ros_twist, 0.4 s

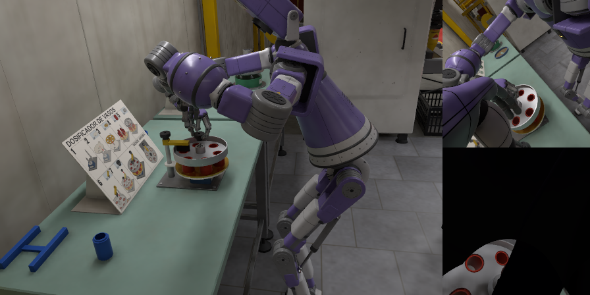R 381 119 192, 0 0 -100, -97 26 0, 32, tips 15 23 124, 24 70 125, 6 70 125, -10 43 56. L 330 332 333, 0 1 -100, 0 100 1, 45, tips 15 -17 124, 23 -77 125, 6 -77 125, -10 -40 66. Base. Camera -14 1273 713, 24 -87 -43, -97 -23 -8

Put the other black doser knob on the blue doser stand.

right_twist: {linear: {x: -0.001, y: 0.001, z: -0.014}, angular: {x: 0.00, y: 0.00, z: 0.00}}
right_gripper: {position: 0.017}
right_thumb: {thumb_x: 0.000, thumb_y: 0.000, thumb_z: 0.000}
right_index: {index_x: 0.000, index_y: 0.000, index_z: 0.000}
right_middle: {middle_x: 0.000, middle_y: 0.000, middle_z: 0.000}
right_ring: {ring_x: 0.000, ring_y: 0.000, ring_z: 0.000}
left_twist: {linear: {x: 0.000, y: 0.000, z: 0.000}, angular: {x: 0.00, y: 0.00, z: 0.00}}
left_gripper: {position: 0.045}
left_thumb: {thumb_x: 0.000, thumb_y: 0.000, thumb_z: 0.000}
left_index: {index_x: 0.000, index_y: 0.000, index_z: 0.000}
left_middle: {middle_x: 0.000, middle_y: 0.000, middle_z: 0.000}
left_ring: {ring_x: 0.000, ring_y: 0.000, ring_z: 0.000}
cmd_vel: {linear: {x: 0.000, y: 0.000}, angular: {z: 0.000}}
